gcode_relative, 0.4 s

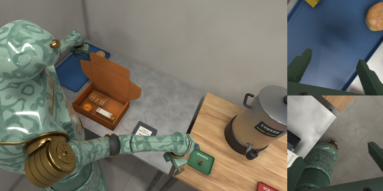R 458 -302 223, 0 0 -100, 0 -100 0, 110. L 293 572 115, 13 24 -96, 87 -49 0, 78. Base. Camera 132 -477 1144, 32 48 -81, 90 -42 11

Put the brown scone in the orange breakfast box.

T2 G91 G1 X86.9 Y22.1 Z-4.5 A0.8 B-0.4 C0.5 S78.1
